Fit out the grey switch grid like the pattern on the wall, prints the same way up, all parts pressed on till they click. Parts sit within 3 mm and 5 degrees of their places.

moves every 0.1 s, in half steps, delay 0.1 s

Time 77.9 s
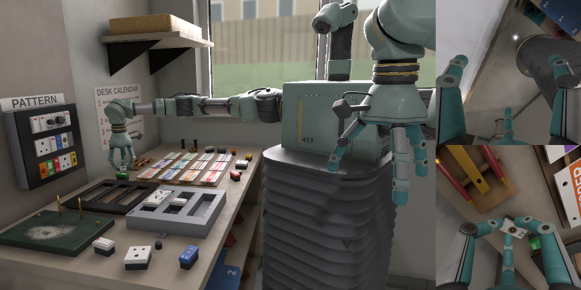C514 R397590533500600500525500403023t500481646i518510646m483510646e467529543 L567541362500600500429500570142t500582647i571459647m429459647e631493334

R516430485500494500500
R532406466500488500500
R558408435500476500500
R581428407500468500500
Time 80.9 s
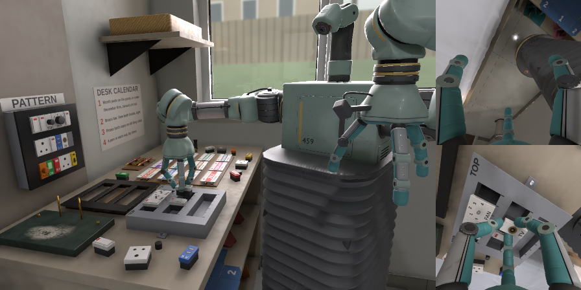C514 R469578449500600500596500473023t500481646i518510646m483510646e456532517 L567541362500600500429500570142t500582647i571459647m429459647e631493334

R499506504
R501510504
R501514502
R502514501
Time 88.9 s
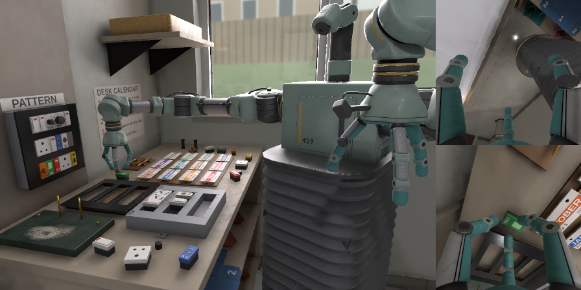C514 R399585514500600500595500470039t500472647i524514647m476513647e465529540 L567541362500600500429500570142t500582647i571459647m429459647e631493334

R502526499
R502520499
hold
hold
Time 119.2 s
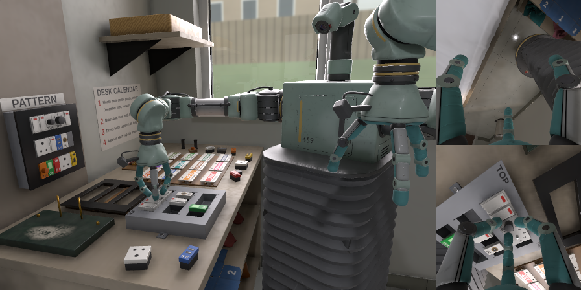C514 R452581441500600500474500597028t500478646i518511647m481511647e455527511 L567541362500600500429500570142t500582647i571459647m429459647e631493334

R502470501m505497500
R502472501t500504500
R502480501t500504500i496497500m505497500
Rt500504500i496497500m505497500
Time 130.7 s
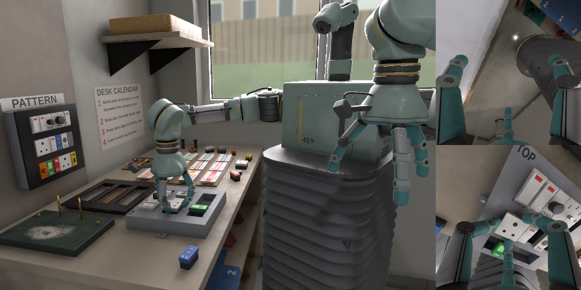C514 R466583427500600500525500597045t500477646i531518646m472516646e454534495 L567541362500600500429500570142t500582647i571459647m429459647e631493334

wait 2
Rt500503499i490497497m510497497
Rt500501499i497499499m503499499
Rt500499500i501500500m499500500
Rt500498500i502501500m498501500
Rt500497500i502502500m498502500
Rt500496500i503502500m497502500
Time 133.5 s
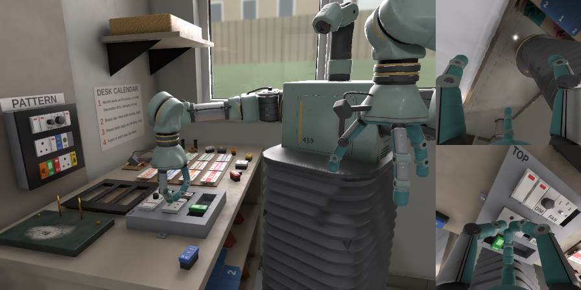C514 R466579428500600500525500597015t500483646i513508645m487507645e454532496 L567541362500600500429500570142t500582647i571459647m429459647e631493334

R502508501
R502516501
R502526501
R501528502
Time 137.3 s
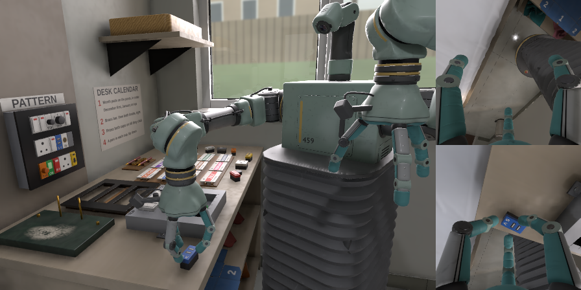C514 R481588381501600500538500592039t500472646i524514647m476514647e467538450 L567541361500600500429500570142t500582647i571459647m429459647e631493334

hold
R501504502
hold
Rt500504500i496498500m504498500
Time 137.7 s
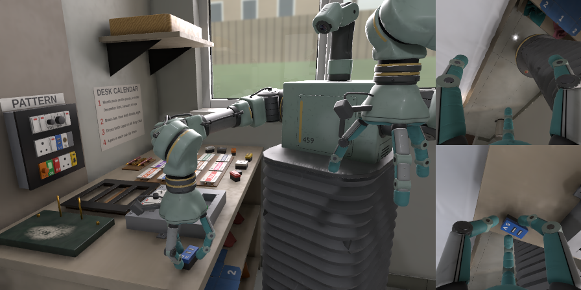C514 R481590381501600500538500592039t500472646i524514647m476514647e467540450 L567541361500600500429500570142t500582647i571459647m429459647e631493334

Rt500505500i496497500
Rt500505500i496497500m504497500
Rt500505500i496497500m504497500
Rt500505500i496497500m504497500
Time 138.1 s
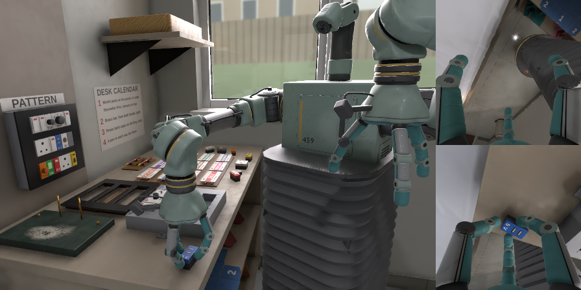C514 R481590381501600500538500592029t500478646i520511647m481511647e467540450 L567541361500600500429500570142t500582647i571459647m429459647e631493334

Rt500505500i495497500m505498500
Rt500505500i499500500m501500500
Rt500501500i497499499m503499499
Rt500504498i492496496m508496496
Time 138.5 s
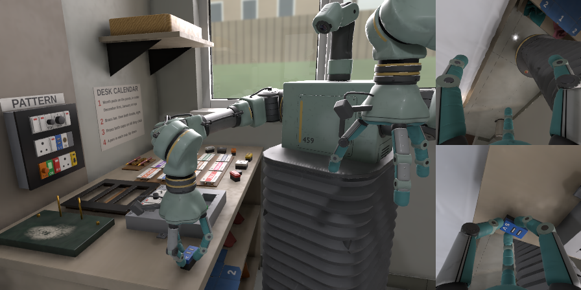C514 R481590381501600500538500592024t500482647i519510647m482510647e467540450 L567541361500600500429500570142t500582647i571459647m429459647e631493334

Rt500506496i488493494m512493494
Rt500508496i487493494m513493494
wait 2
R501484504
R500466506500496500500i488495494m512495494
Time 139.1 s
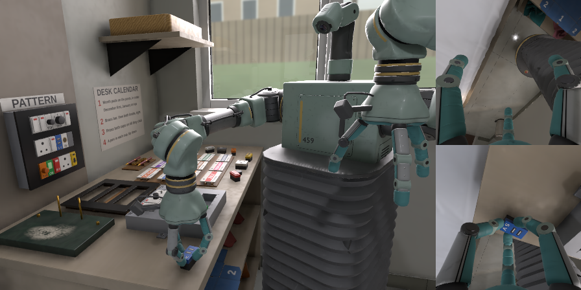C514 R481590381501600500538500592022t500482646i518509647m483509646e467540450 L567541361500600500429500570142t500582647i571459647m429459647e631493334

R498428521500486500500
R496400543500468500500
R492398579500440500500
R488416614500412500500
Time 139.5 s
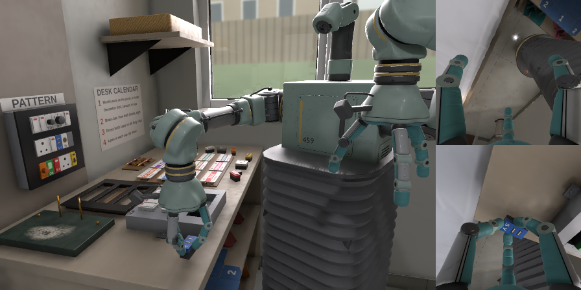C514 R480580384500600500530500595022t500482646i517509646m483509646e464531454 L567541361500600500429500570142t500582647i571459647m429459647e631493334

R481448643500388500500e449454625
R478474661500374500500e452472648
R479490671500366500500
R480496673500362500500
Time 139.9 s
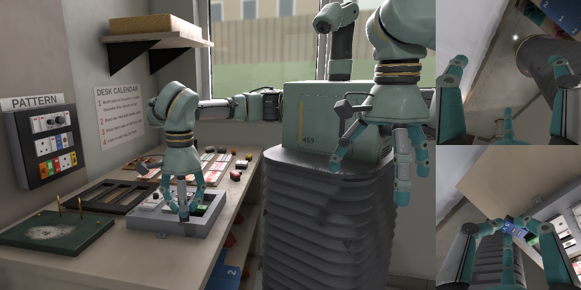C514 R477572405500600499473501596022t500482646i517509646m483509646e456524475 L567541361500600500429500570142t500582647i571459647m429459647e631493334

R481498670502364499500
R483500661502370499500
R486506637502390499500
R490514607500414500500
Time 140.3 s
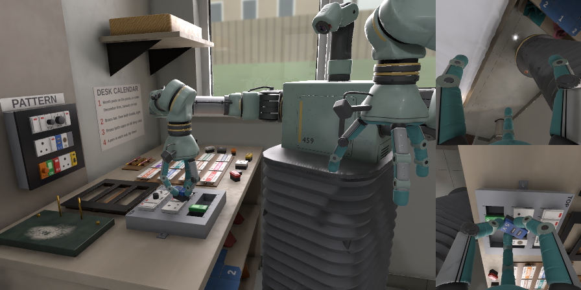C514 R474572431500600499417500555022t500482646i517509646m483509646e454520501 L567541362500600500429500570142t500582647i571459647m429459647e631493334

R495524568500444500500
R499526538502468499500
R501520516
R502510506
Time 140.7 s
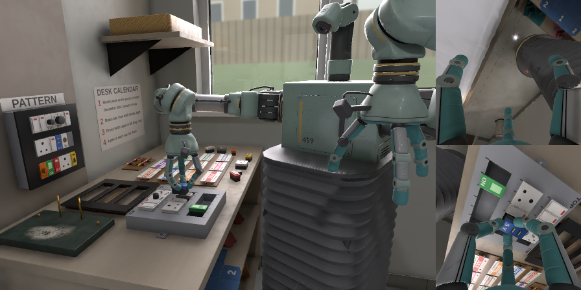C514 R473576442500600500404500527022t500482646i517509646m483509646e455521510 L567541362500600500429500570142t500582647i571459647m429459647e631493334

hold
hold
hold
R502500499500502500500
R502504499500504500500
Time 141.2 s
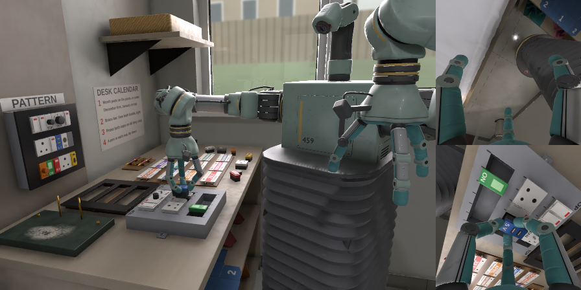C514 R473577442500600500403500526022t500482646i517509646m483509646e455522510 L567541362500600500429500570142t500582647i571459647m429459647e631493334

R502510499
R502516499
R502522499
R502522501
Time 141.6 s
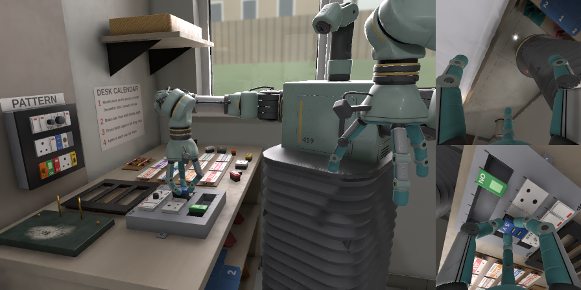C514 R473579442500600500404500527022t500482646i517509646m483509646e455523510 L567541362500600500429500570142t500582647i571459647m429459647e631493334

R502516501
hold
Ri487496495m512496495
hold
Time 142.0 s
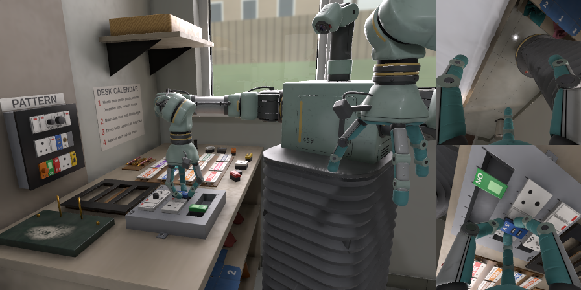C514 R473581442500600500404500527022t500483646i517509646m483509646e455524510 L567541362500600500429500570142t500582647i571459647m429459647e631493334

hold
hold
Rt500505498i490497496m510497496
Rt500502499i497499499m503499499
Rt500499500i501500500m499500500
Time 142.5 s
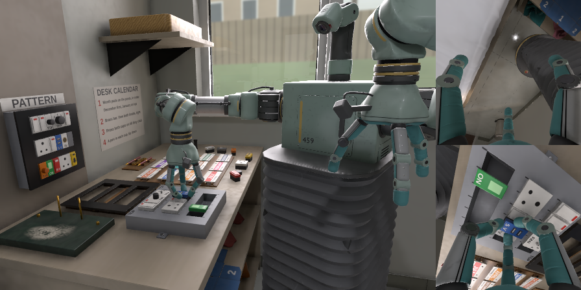C514 R473581442500600500404500527022t500483646i517509646m483509647e455524510 L567541362500600500429500570142t500582647i571459647m429459647e631493334

Rt500498500i502501500m498501500
Rt500497500i503502500m498502500
Rt500496500i504502500m498502500
Rm498502500
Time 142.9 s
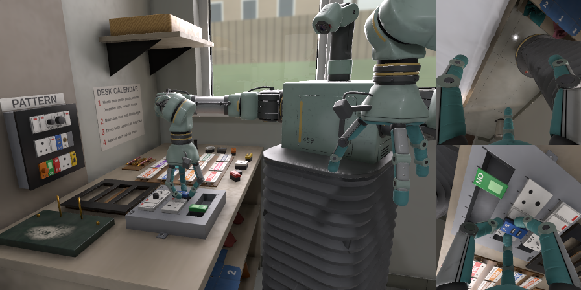C514 R473581442500600500404500527027t500480646i519510646m480511647e455524510 L567541362500600500429500570142t500582647i571459647m429459647e631493334

Ri504502501
Ri503502501
R502488499i503502501
R502478499t500503501i498500501m505498500
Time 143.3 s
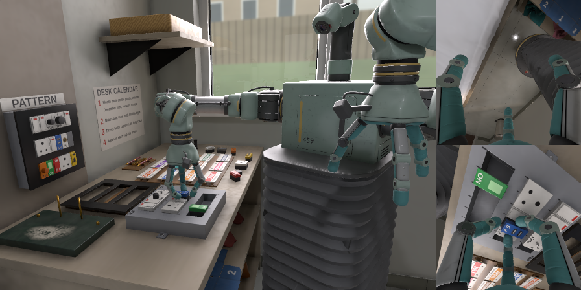C514 R473581442500600500404500527032t500477646i522512646m478512647e455524510 L567541362500600500429500570142t500582647i571459647m429459647e631493334

R502472499t500504501i496499501
R501472502t500504500i495498500m505497500
R495480504t500506500i495497500m505497500
R489488505t500506500i495497500m505497500
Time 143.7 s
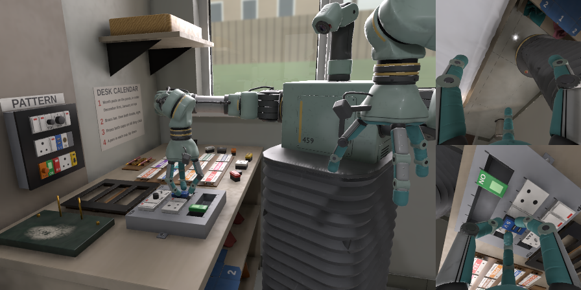C514 R473577442500600500404500527022t500482647i517510647m484509647e455522510 L567541362500600500429500570142t500582647i571459647m429459647e631493334

R485494506t500505500i495497500m505497500
R485496506t500506500i495497500m506497500
Rt500506500i495497500m506497500
R495498504t500506499i495497499m506497499
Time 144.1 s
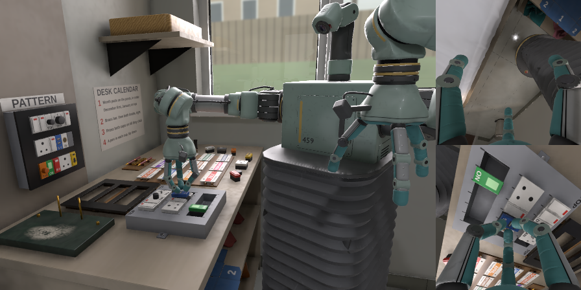C514 R471577443500600500404500527008t500490647i512507647m490506647e455522511 L567541362500600500429500570142t500582647i571459647m429459647e631493334

Rt500506499i494497499m506497499
R501498502t500504500i495497500m505497500
Rt500503500i496497500
Rt500502499i497498499m504497498
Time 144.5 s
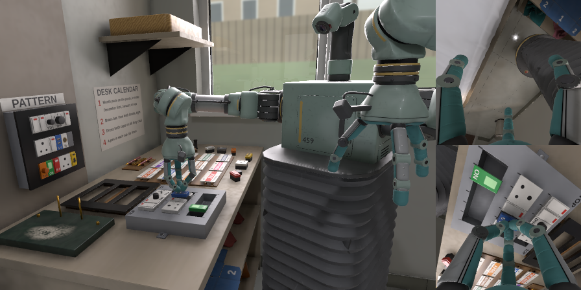C514 R470577443500600500404500527000t500493648i508504648m493504649e455522511 L567541362500600500429500570142t500582647i571459647m429459647e631493334

Rt500506497i494496496m507495495
hold
Rm507495496
Ri494497497
R502500501
R502510501
R502522501
R501532502m507496496
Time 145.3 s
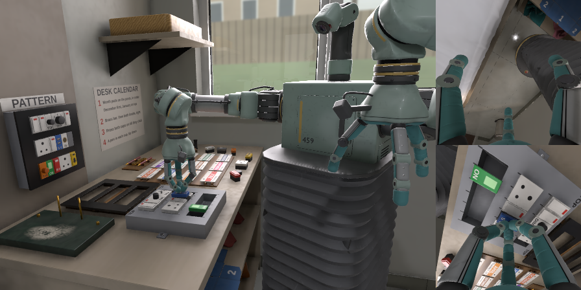C514 R471578443500600500404500527000t500494647i507504647m494504648e455522511 L567541362500600500429500570142t500582647i571459647m429459647e631493334

R501536502t500512494i486492491m515491490
R501542502t500527481i468482472m533481470
R501542502t500538467i458476449m543475447
R500540500500500500500t500539464i458475445m544475443
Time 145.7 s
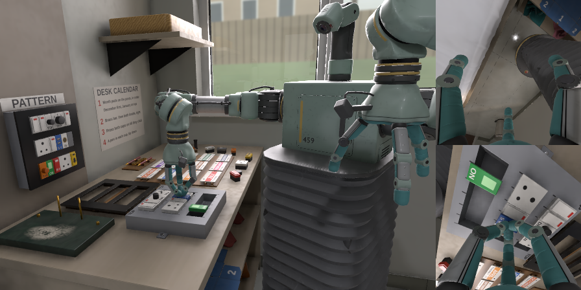C514 R471582443500600500404500528000t500495646i505504646m495504646e455524511 L568541362500600500429500570142t500582647i571459647m429459647e631493334

Rt500538465i458475446m543474444
R498532501t500538466m543474445
hold
hold
R498514501500500500500
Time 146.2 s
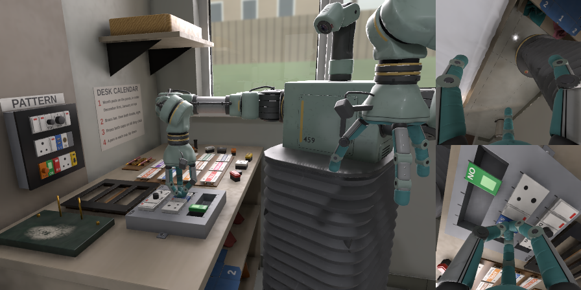C514 R471582443500600500404500528000t500496646i505504646m496504646e455525511 L568541362500600500429500570142t500582647i571459647m429459647e630493334

R498492501t500537467i459476448m542474447
R498458501t500528477i466480464m535479463
R498426501t500508493i486492489m514491489
R502422501t500492500i505502499m495502499
R506444505t500492501i507504501m493504500
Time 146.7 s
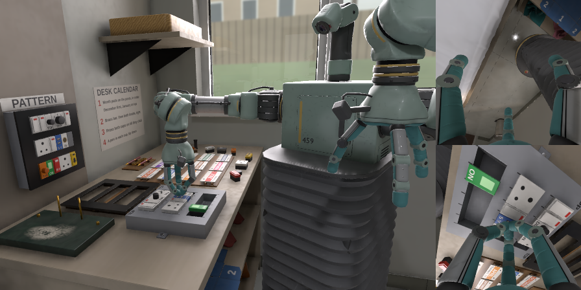C514 R470577442500600500404500528000t500493646i506503646m495503646e455521511 L567541361500600500429500570142t500582647i571459647m429459647e631493334

hold
hold
R500496500m498501501
Rt500499500
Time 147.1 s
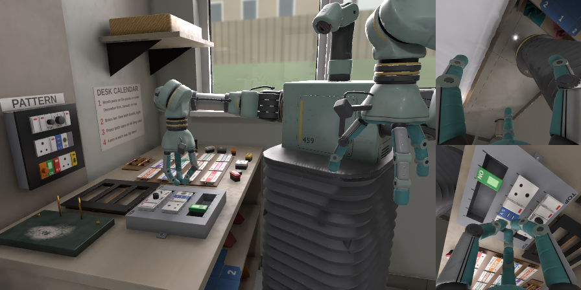C514 R470572443500600500404500528011t500487647i512507647m488507646e455519511 L567541362500600500429500570142t500582647i571459647m429459647e631493334

hold
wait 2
B500500499
B498503492
B496508480
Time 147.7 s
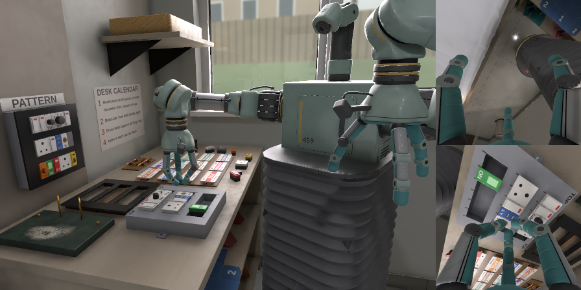C514 R470572443500600500404500528012t500486646i512507647m488507647e456519512 L567541362500600500429500570142t500582647i571459647m429459647e630493334

B493515464
B490521450
B487526439
B486529430
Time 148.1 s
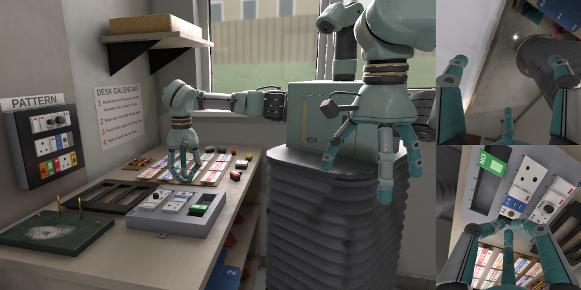C514 R475572454500600500408500538012t500486646i512507647m488507647e471519526 L562541363500600500437500578142t500582647i571459647m429459647e621493327

B486532425
B486533422
B486532424
B486529428
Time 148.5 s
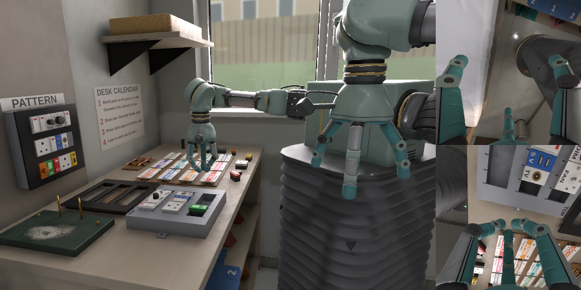C514 R489572474500600500418500557012t500486646i512507647m488507647e501519545 L555541365500600500455500589142t500582647i571459647m429459647e604493318

B487526436
B489522447
B492517460
B495510475
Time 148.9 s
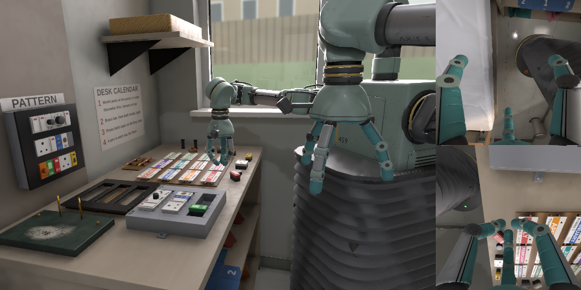C514 R503572487500600500429500570012t500486646i512507647m488507647e524519555 L549541369500600500471500596142t500582647i571459647m429459647e591493314

B498504489
hold
hold
hold
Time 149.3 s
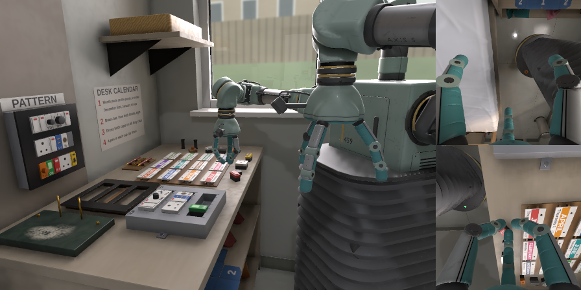C514 R505572489500600500431500573012t500486646i512507647m488507647e527519556 L548541370500600500474500597142t500582647i571459647m429459647e589493314

hold
hold
hold
hold
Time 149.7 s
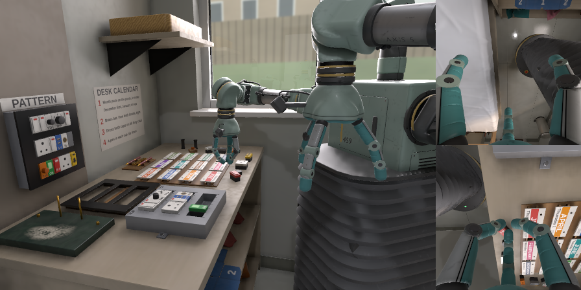C514 R506572489500600500431500573012t500486646i512507647m488507647e527519556 L548541370500600500474500597142t500582647i571459647m429459647e589493314

Rt500499500m499500500
R502496501t500491500i508505500m492504500
R504494505500498500500t500483500i515509500m485509500
R509496516500496500500t500476500i521512500m479512500
R513502532500492500500t500480500i519511500m481511500
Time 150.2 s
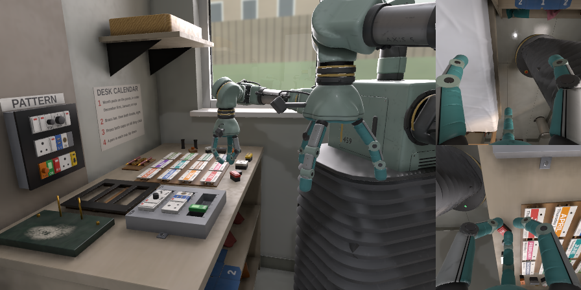C514 R506572489500600500431500572035t500474647i522513647m478513647e528519556 L548541370500600500474500597142t500582647i571459647m429459647e589493314

R523510556500484500500
R530516581500476500500t500495500
R537522606500470500500
R544526623500466500500
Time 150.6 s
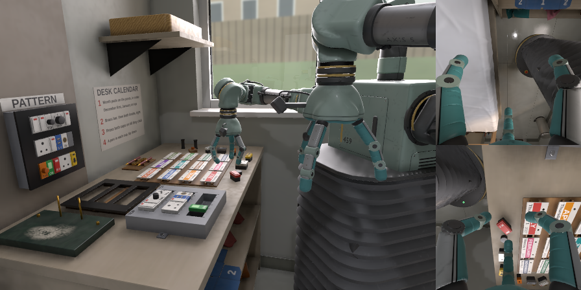C514 R509573498500600500425500566069t500457647i537521647m463521647e536520565 L548541370500600500474500597142t500582647i571459647m429459647e589493314

R549528633500462500500
R551530637500462500500
R551528637500462500500
R549528632502462499500
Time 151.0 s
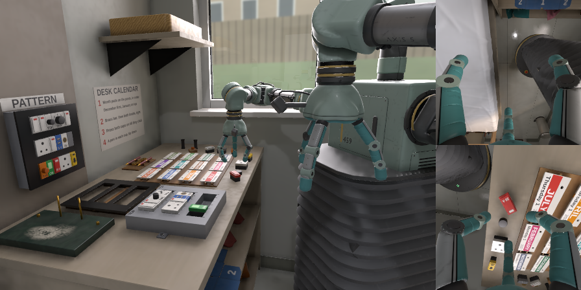C514 R516578518500600499414500550070t500457647i537522647m463522647e557524579 L548541370500600500474500597142t500582647i571459647m429459647e589493314

R545526618502466499500
R538522601502470499500
R529514577502478499500
R520508553501484502500
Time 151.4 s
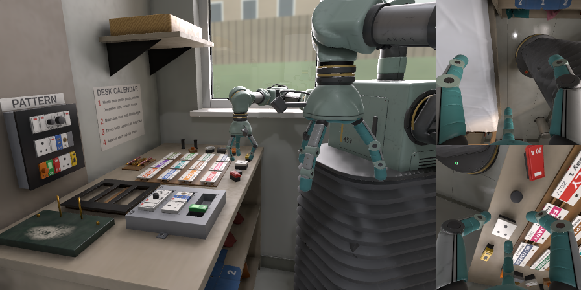C514 R522582537500600499406500534070t500457647i537522647m463522647e575526585 L548541370500600500474500597142t500582647i571459647m429459647e589493314

R513506530
R508506512
hold
hold
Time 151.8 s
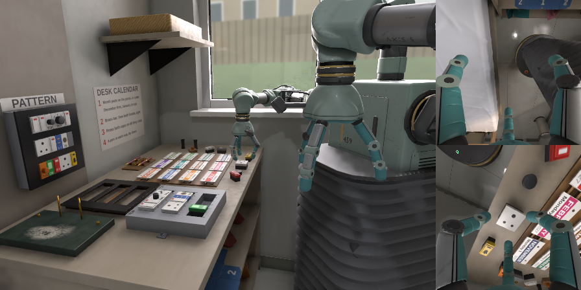C514 R524584542500600499404500529070t500457647i537522647m463522647e579527586 L548541370500600500474500597142t500582647i571459647m429459647e589493314

R502498499
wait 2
R500504494502500499500
R499512490
R499522490
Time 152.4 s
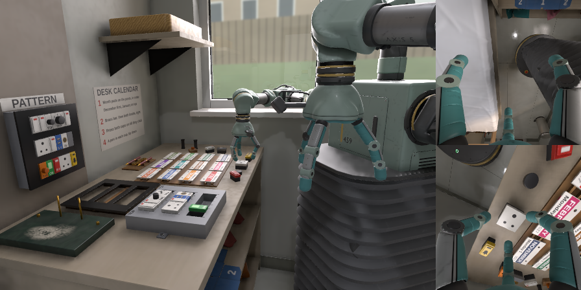C514 R524585542500600500404500529070t500457647i537522647m463522647e578527586 L548541370500600500474500597142t500582647i571459647m429459647e589493314

R500528494
R501526498
R502518499
R502510499
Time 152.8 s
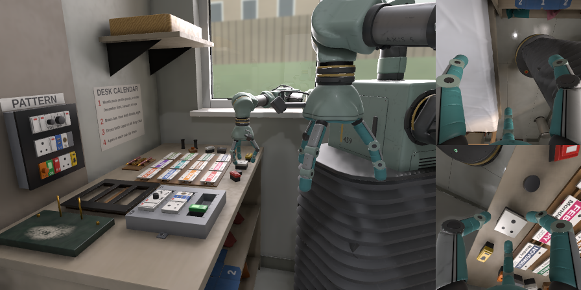C514 R523589541500600500404500529070t500457647i537522647m463522647e577527586 L548541370500600500474500597142t500582647i571459647m429459647e589493314

hold
hold
Rt500504500i496498500m504498500
Rt500505500i496497500m504497500
